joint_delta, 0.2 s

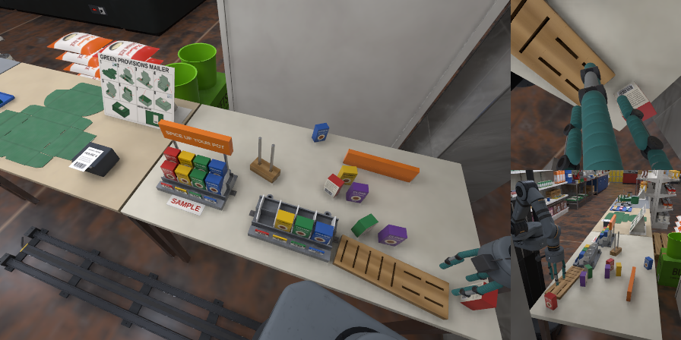R joints 78 -68 31 118 -8 37 -113, 413 -205 121, -1 1 -100, 100 5 -1, 62. Torso joints 791. Base. Camera 2 207 815, 50 31 -81, 52 -85 0

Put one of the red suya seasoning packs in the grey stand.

R504573532442481528464500
